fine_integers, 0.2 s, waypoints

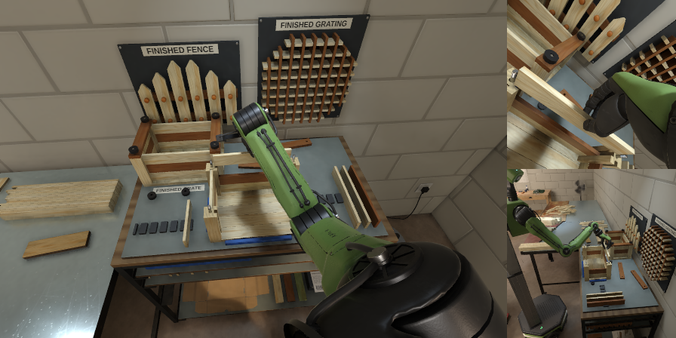R 589 -376 1069, -8 -14 -99, 88 -48 -1, 5, tips 15 37 124, 24 57 125, 6 57 124, -10 43 56. Base. Head -35 47. Camera 115 -47 1603, 56 -39 -73, -58 -82 0
58856,-37591,106942,26267,15622,-2163,518,1457,3653,12417,2444,5662,12504,589,5680,12437,-985,4315,5587,0,0,0,-6136,8189

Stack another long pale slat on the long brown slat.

58872,-37609,106656,26277,15591,-2158,0,1549,4758,12053,2327,5125,12315,556,5109,12168,-984,4324,5590,1,0,-2,-6127,8191
